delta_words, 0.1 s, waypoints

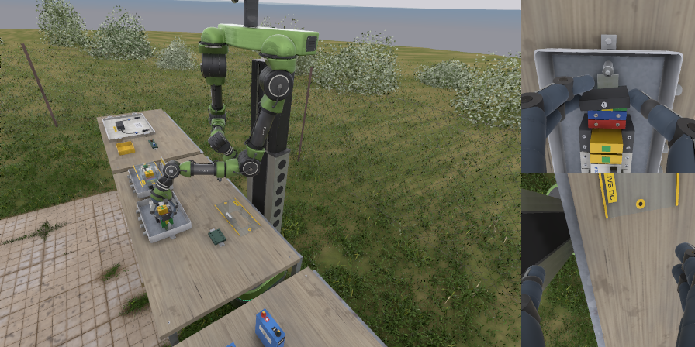R -134 783 1202, 2 100 -9, -86 -3 -51, 126, tips 0 -75 146, 12 74 147, -12 74 147. L -411 820 891, 8 99 -11, -87 2 -49, 38, tips 0 28 145, 12 -22 145, -12 -33 147. Base. Camera 1800, 2 54 84, 100 -4 0

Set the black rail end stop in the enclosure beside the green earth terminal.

R right 0t500500500i500500500m500500500 L left 4 down 36 away 5 cw 6 close 14t500491498i500500500m500515497 B500500500
